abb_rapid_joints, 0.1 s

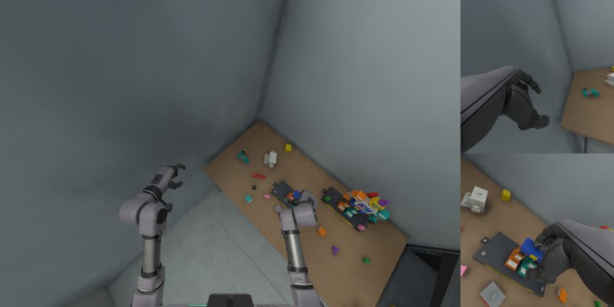R joints -23 2 106 -28 -60 56, 323 -354 151, -1 0 -100, 70 -71 0, 48, tips 15 15 125, 23 79 126, 5 77 125, -11 40 66, -27 38 59. L joints -21 3 136 19 -59 0, 404 214 330, 30 -29 -91, -94 7 -33, 31, tips 15 -14 125, 23 -78 126, 5 -44 74, -11 -40 66, -27 -38 60. Torso joints 670. Base. Head 0 66. Camera 219 0 980, 41 0 -91, 0 -100 0
T_ROB_R: MoveAbsJ [-23.0,2.3,105.8,-28.3,-59.5,56.2], vmax, fine, tool0;
T_ROB_R: g_MoveTo 48.2;
T_ROB_R: Set_thumb [14.5,14.8,124.7];
T_ROB_R: Set_index [23.4,78.7,125.6];
T_ROB_R: Set_middle [5.0,77.4,124.7];
T_ROB_R: Set_ring [-11.3,39.6,65.6];
T_ROB_R: Set_little [-27.0,37.6,59.4];
T_ROB_L: MoveAbsJ [-20.6,3.4,135.9,19.2,-59.0,0.2], vmax, fine, tool0;
T_ROB_L: g_MoveTo 31.5;
T_ROB_L: Set_thumb [15.1,-14.4,124.5];
T_ROB_L: Set_index [23.3,-78.3,125.7];
T_ROB_L: Set_middle [5.0,-43.6,74.3];
T_ROB_L: Set_ring [-11.3,-40.4,66.1];
T_ROB_L: Set_little [-27.1,-37.9,59.7];
Set_torso [669.9];
Set_base [0.0,0.0,0.0];
Set_head [0.1,66.0];

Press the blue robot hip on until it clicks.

T_ROB_R: MoveAbsJ [-22.9,2.4,104.3,-27.2,-59.1,56.2], vmax, fine, tool0;
T_ROB_R: g_MoveTo 49.1;
T_ROB_R: Set_thumb [14.6,14.6,124.7];
T_ROB_R: Set_index [23.1,78.9,125.6];
T_ROB_R: Set_middle [5.0,78.3,125.7];
T_ROB_R: Set_ring [-11.5,39.6,65.2];
T_ROB_R: Set_little [-27.5,38.4,58.7];
T_ROB_L: MoveAbsJ [-20.8,3.8,136.0,19.3,-58.9,0.5], vmax, fine, tool0;
T_ROB_L: g_MoveTo 31.9;
T_ROB_L: Set_thumb [15.1,-13.8,124.5];
T_ROB_L: Set_index [23.1,-78.4,125.7];
T_ROB_L: Set_middle [5.0,-43.6,74.4];
T_ROB_L: Set_ring [-11.5,-40.3,66.2];
T_ROB_L: Set_little [-27.4,-37.9,59.8];
Set_base [0.1,0.0,0.0];
